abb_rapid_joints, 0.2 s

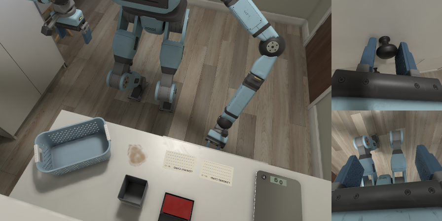R joints 90 37 -81 119 -86 98 -98, 472 -132 1077, 0 0 -100, 0 -100 0, 94. L joints 51 56 -108 72 97 41 -11, 619 500 658, 94 -23 -26, -24 -97 0, 36. Torso joints 278. Camera 1034 361 1659, -50 -11 -86, -26 96 3
T_ROB_R: MoveAbsJ [89.5,37.0,-80.9,119.0,-86.0,97.8,-97.8], vmax, fine, tool0;
T_ROB_R: g_MoveTo 94.0;
T_ROB_L: MoveAbsJ [50.9,55.9,-108.4,72.2,97.2,40.8,-10.7], vmax, fine, tool0;
T_ROB_L: g_MoveTo 36.1;
Set_torso [278.0];

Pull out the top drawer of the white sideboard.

T_ROB_R: MoveAbsJ [89.5,37.1,-80.9,119.0,-86.0,97.8,-97.9], vmax, fine, tool0;
T_ROB_L: MoveAbsJ [49.8,59.2,-110.2,78.1,98.8,44.0,-14.2], vmax, fine, tool0;
T_ROB_L: g_MoveTo 0.0;
